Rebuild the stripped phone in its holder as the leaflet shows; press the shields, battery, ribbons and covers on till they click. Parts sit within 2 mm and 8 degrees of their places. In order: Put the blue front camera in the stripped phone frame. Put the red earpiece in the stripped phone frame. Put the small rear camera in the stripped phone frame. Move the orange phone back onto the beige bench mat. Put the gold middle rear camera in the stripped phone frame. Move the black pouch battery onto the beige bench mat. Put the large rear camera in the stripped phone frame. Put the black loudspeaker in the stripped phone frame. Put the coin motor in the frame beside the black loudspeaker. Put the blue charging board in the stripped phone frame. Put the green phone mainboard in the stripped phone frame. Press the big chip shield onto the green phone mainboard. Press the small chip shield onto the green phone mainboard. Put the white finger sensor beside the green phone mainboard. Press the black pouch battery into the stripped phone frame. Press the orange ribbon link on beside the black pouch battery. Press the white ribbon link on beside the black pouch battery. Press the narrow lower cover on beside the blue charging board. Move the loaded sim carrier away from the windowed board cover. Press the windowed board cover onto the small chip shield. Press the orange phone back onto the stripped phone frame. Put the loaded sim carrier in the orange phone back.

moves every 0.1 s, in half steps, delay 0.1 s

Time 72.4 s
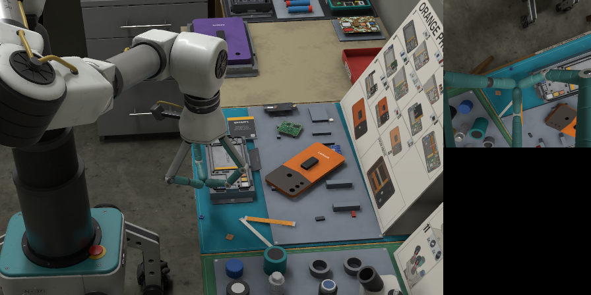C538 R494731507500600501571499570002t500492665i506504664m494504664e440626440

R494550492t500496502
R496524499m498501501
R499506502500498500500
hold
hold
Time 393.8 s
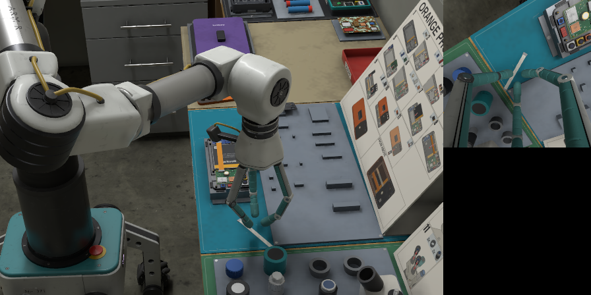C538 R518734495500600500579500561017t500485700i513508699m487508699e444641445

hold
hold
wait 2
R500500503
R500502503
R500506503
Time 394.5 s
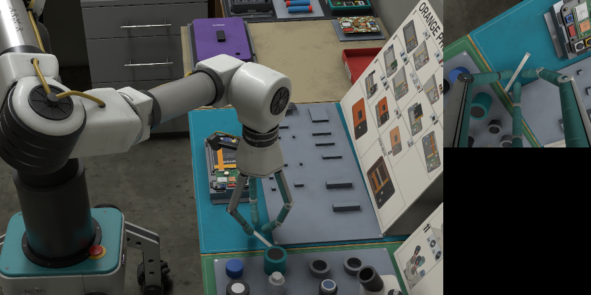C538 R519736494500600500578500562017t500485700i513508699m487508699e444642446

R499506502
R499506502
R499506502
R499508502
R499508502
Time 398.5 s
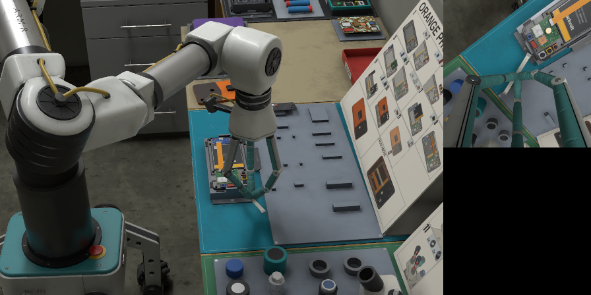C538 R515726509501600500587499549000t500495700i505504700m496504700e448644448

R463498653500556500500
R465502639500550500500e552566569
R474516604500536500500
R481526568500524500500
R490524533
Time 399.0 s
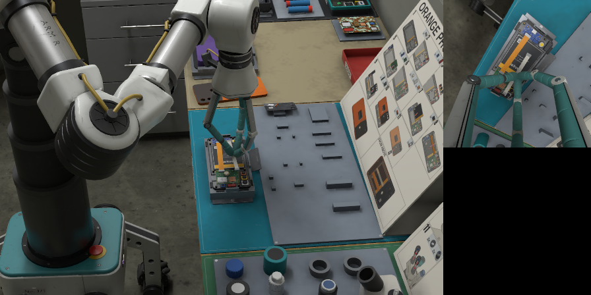C538 R508727540500600499599500513000t500495700i505504700m496504700e460660464

hold
R498504506
hold
hold
hold
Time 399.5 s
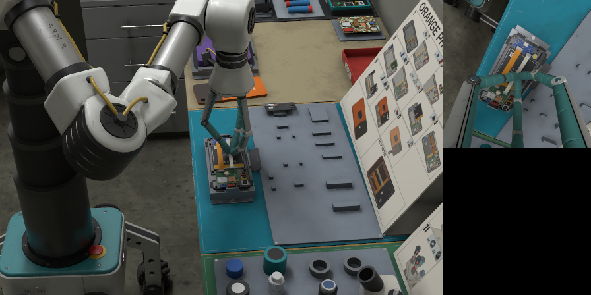C538 R507730542500600500600500509000t500495700i505504700m496504700e460662465

hold
R499500502
R499502502
R499504502
R497504503
R497504503
R499504502
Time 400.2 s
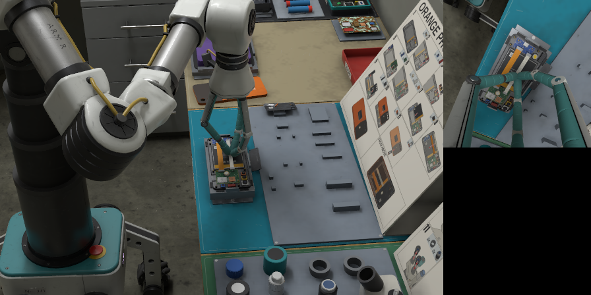C538 R508731542500600500600500509000t500495700i505504700m496504700e460662465

R499504502
R499504502
R499504502
R499498502
hold
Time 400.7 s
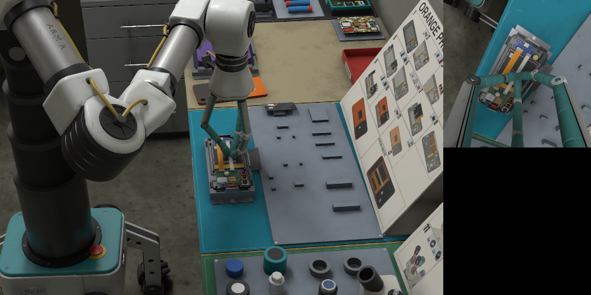C538 R507731542500600500600500509000t500495699i505504700m496504700e460662465

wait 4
Rt500508497
Rt500504498i494496497m505496497
Rt500497500i502500499m498500499
Rt500492500i506503500m494503500
Rt500492500i506503500m494503500
Rt500493500
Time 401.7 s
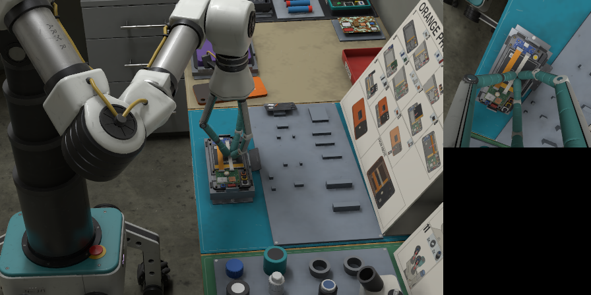C538 R508731542500600500600500509007t500490699i508505699m492505699e460662465

Rt500499500
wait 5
R499496502
hold
R499492502
R499488502
R499484502
hold
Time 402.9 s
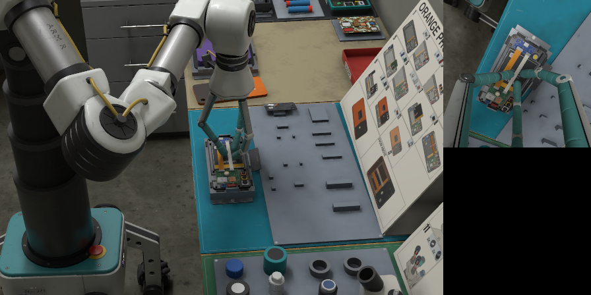C538 R508731542500600500600500509013t500487699i511507700m489507700e460662465

hold
R496496502
hold
hold
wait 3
R496498502500502506500
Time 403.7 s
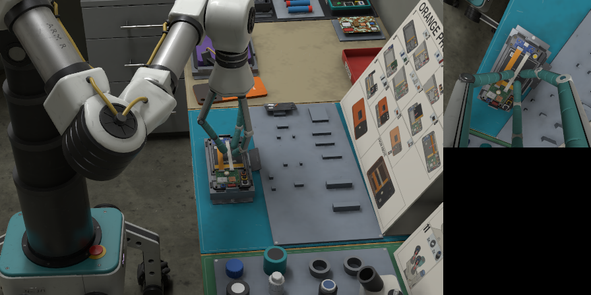C538 R507729542500600500600500509013t500487699i511507700m489507700e460662465

R492500501499502510500
R489500501500500513500
R489502501499500510500
R493502502
R496504502
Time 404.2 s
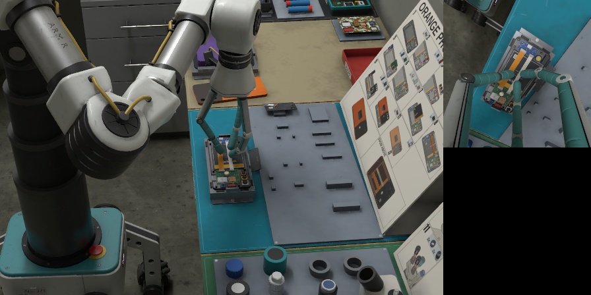C538 R506730542494600499599506509013t500487699i511507700m489507700e461662465

R497504503
R497506503
hold
R499504502
R499504502
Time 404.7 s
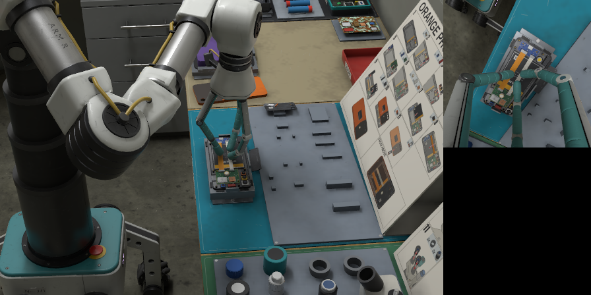C538 R506731542493600499599507508013t500487699i511506699m489506699e461662466

hold
R496498502
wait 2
R499498502
hold
R499498502
R499502502
R499506502
R499512502
R496514502i500501501
R496516502m500501501
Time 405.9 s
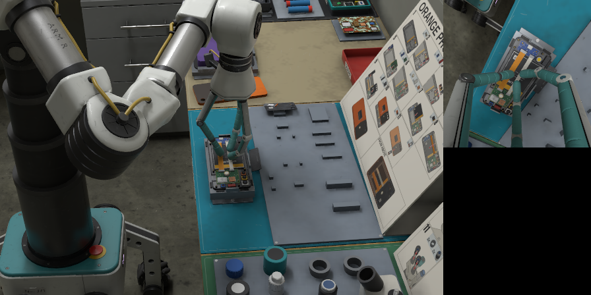C538 R506731542494600500599506508012t500487699i511505699m489505699e461662466

R496516502
Rm500502502
R494516500i501503502
Rm500503502
hold
Ri501504502m500504502
hold
Rt500496501i504506503m497506503
R494510500t500491501i510510503m490510503
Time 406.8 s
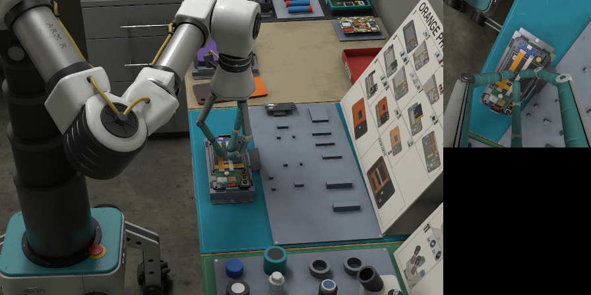C538 R506731542494600500599506508012t500487699i511505699m489505699e461663466

R494506500t500486500i517514502m483514502
R497500500t500484500i525518502m475518502
R499494502t500483499i533520501m468521501
R499490502t500483499i534520499m467520499
R499488502t500483500i532518497m469518497
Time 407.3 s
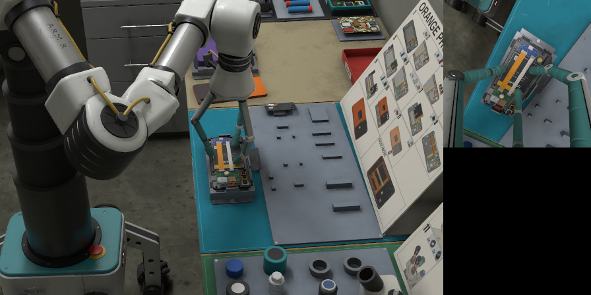C538 R505731542494600499599506508058t500467700i530520700m470520700e461662466

R499482502t500484500i520510497m479511497
R502478501t500484500i504500500m487505499
R506474502t500484500i499498502m498498502
R510472504t500483500i502500502m499499502
R519474506500500497500t500483500i509505501m495502502
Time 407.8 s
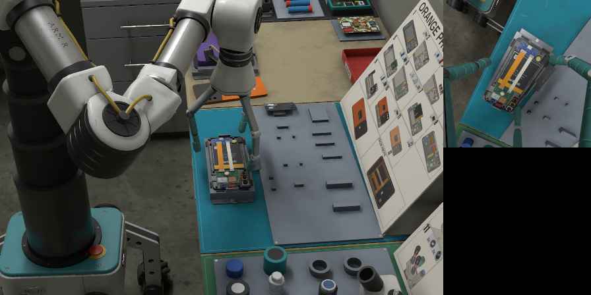C538 R506728542493600499599507508122t500439699i559535698m437537698e462661466

R529478506t500486500i510505501m493504501
R538484509500500494500
R545490509501500493500t500497500m498501500
R549494511501500490500
R552498510501500490500
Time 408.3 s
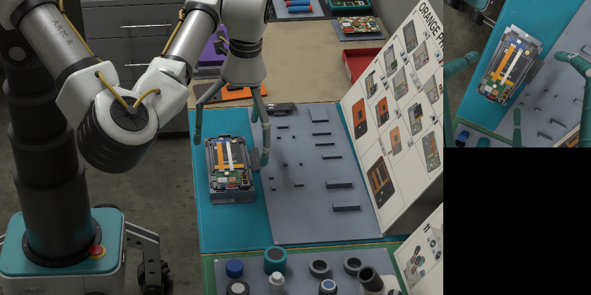C538 R512724543496600500600504508148t500419700i570540700m431540700e465661468

R553498512501500490500
R553498512501502490500
R553498512500502487500
R553498512500500487500
R553498512500500487500
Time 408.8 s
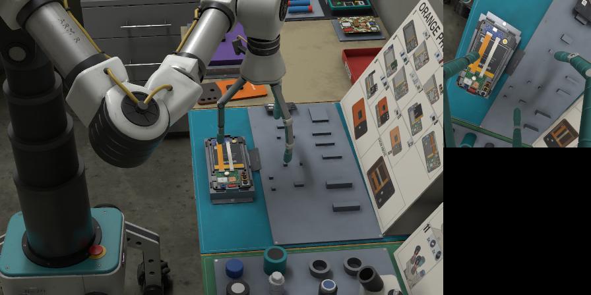C538 R524724545502600500600498508148t500419700i570540700m431540700e468661471

R555500510502500489500
R559510511500502487500
R560522513500500487500
R546536511
R530544508501500493500
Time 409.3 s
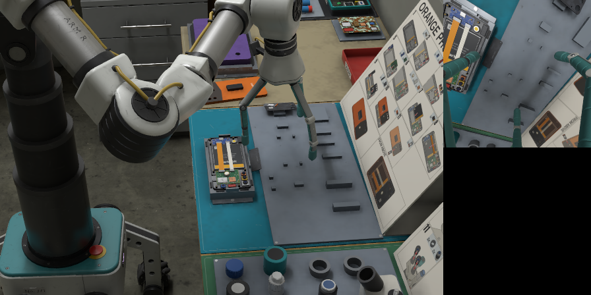C538 R536726547511599501599489507148t500419700i570540700m431540700e472662476

R512536505
hold
R499506502500500497500
hold
hold
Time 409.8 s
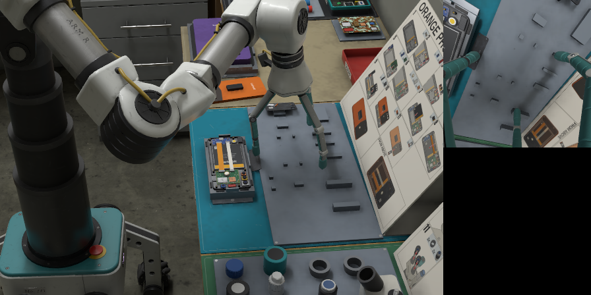C538 R540732548514599501599486507148t500419700i570540700m431540700e471665478

R499496502
hold
R502498501
R502502501
R502508501e501496498
R499510502
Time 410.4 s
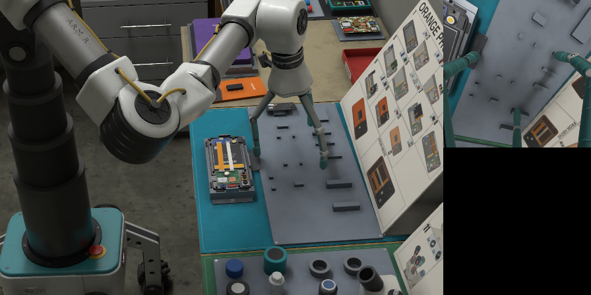C538 R541733548514599501599486507148t500419700i570540700m431540700e471665478

R499510502
R499510502
R499512502
hold
R499496502t500501500
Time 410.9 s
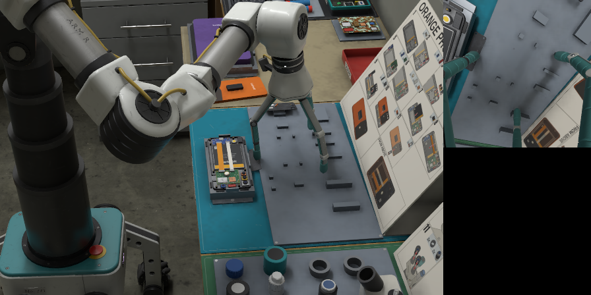C538 R541735548514599501599486507148t500419699i570540700m431540700e471665478

hold
hold
hold
Rt500501500
hold
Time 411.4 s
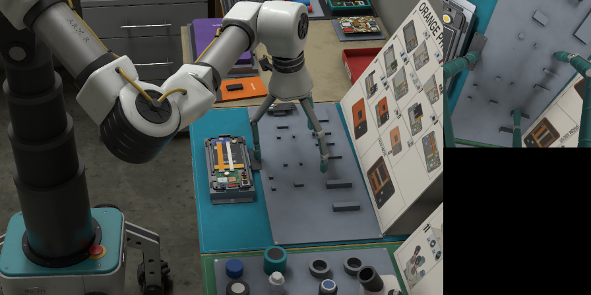C538 R541734548514599501599486507148t500419699i570540700m431540700e471665478

hold
R502500501
R507500504t500499500
R515502505
R520500504
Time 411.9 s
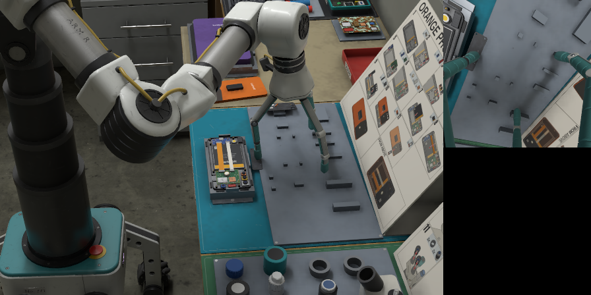C538 R542735548514599501599486507148t500419699i570540700m431540700e472665478

R523500504t500502501
R523500504
R520500501t500503501
R517500502
Rt500503501
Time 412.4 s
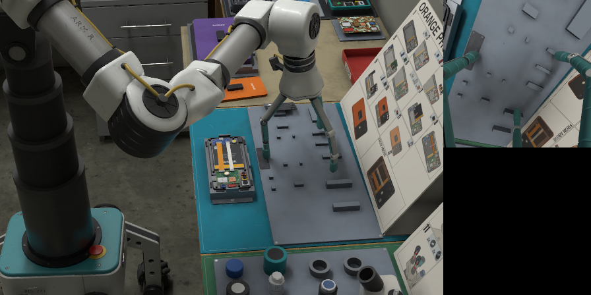C538 R546735548513599501599487507148t500419700i570540700m431540700e474665481

hold
hold
hold
R500496503t500504500
R499494502
R497488503
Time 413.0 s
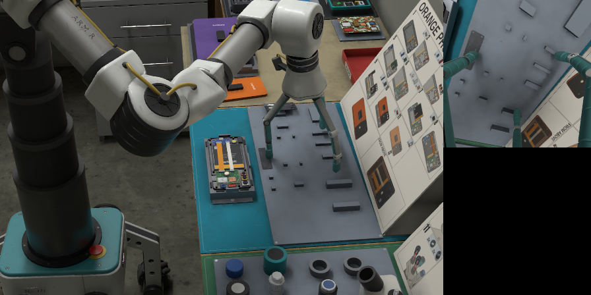C538 R547735548513599501599487507148t500420700i570540700m431540700e475664481

R497482503t500499500
R497474503t500497500
R499472502
R499478502
R499486502
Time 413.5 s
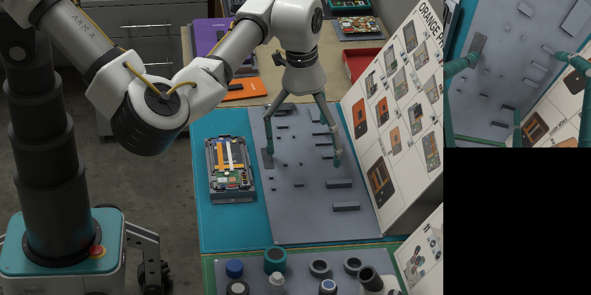C538 R547731549514599501599486507148t500420700i570540700m431540700e475663481

hold
hold
hold
R499490502t500502500i498499500m502499500
R496484502t500508500i493496500m507496500
R490480499499492502500t500511500i490494500m510494500
